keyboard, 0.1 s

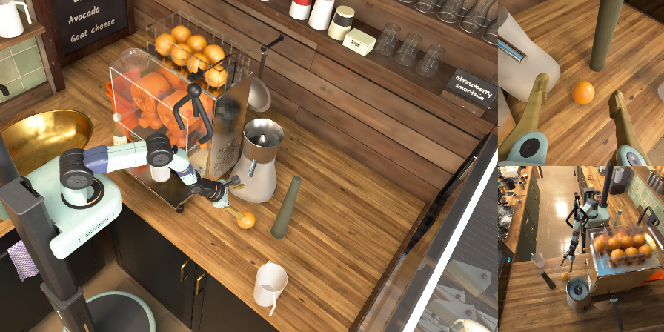R 133 1205 861, 73 65 22, 8 24 -97, 100. Camera 2264, 10 76 65, 99 -13 0

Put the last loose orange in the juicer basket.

> f10
